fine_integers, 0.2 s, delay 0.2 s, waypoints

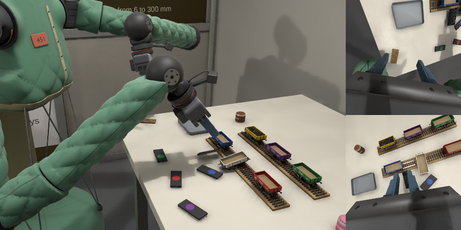R 783 -249 85, 52 33 -79, 49 -87 -4, 22. L 561 -80 107, 24 -20 -95, 14 -96 23, 75. Camera 871 -1019 471, -22 88 -41, 97 25 1
78251,-24870,8499,-27050,-6840,-9175,2225,56075,-7980,10685,28928,2490,3338,7524

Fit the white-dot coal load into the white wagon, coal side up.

78362,-25121,7176,-27632,-7343,-8395,2225,53872,-8165,10199,30161,2472,4438,7523
